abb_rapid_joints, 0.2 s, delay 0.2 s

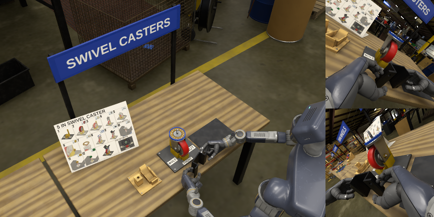R joints 77 35 -105 88 111 -28 -5, 482 -57 54, -1 94 -34, 100 1 0, 32, tips 15 23 124, 24 70 125, 6 70 126, -10 40 66, -21 39 60. L joints 80 36 -106 88 112 -28 -6, 481 69 54, 1 -94 -34, -100 -1 0, 32, tips 15 -23 124, 24 -70 125, 6 -70 125, -10 -40 66, -22 -39 60. Torso joints 572. Base. Camera 117 888 1472, 40 -57 -72, -82 -57 -1
T_ROB_R: MoveAbsJ [77.0,35.4,-105.0,87.5,111.1,-27.5,-5.4], vmax, fine, tool0;
T_ROB_R: g_MoveTo 31.9;
T_ROB_R: Set_thumb [14.8,23.4,124.1];
T_ROB_R: Set_index [23.9,70.5,125.2];
T_ROB_R: Set_middle [6.2,70.1,125.6];
T_ROB_R: Set_ring [-10.0,40.3,65.8];
T_ROB_R: Set_little [-21.2,39.1,59.7];
T_ROB_L: MoveAbsJ [79.6,35.9,-106.1,88.0,112.3,-27.9,-6.4], vmax, fine, tool0;
T_ROB_L: g_MoveTo 32.4;
T_ROB_L: Set_thumb [15.3,-22.9,124.0];
T_ROB_L: Set_index [23.9,-70.4,125.4];
T_ROB_L: Set_middle [6.4,-70.2,125.2];
T_ROB_L: Set_ring [-9.7,-40.3,65.9];
T_ROB_L: Set_little [-21.6,-38.7,59.8];
Set_torso [572.1];
Set_base [0.0,0.0,0.0];

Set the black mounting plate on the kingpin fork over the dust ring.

T_ROB_R: g_MoveTo 22.0;
T_ROB_R: Set_thumb [14.8,27.4,124.1];
T_ROB_R: Set_index [23.9,65.5,125.2];
T_ROB_R: Set_middle [6.2,64.1,125.6];
T_ROB_R: Set_ring [-10.1,40.4,65.4];
T_ROB_R: Set_little [-20.9,39.1,59.7];
T_ROB_L: g_MoveTo 23.1;
T_ROB_L: Set_thumb [15.3,-26.9,124.0];
T_ROB_L: Set_index [23.9,-65.4,125.4];
T_ROB_L: Set_middle [6.4,-65.2,125.2];
T_ROB_L: Set_ring [-9.8,-40.3,65.7];
T_ROB_L: Set_little [-20.9,-38.8,59.1];
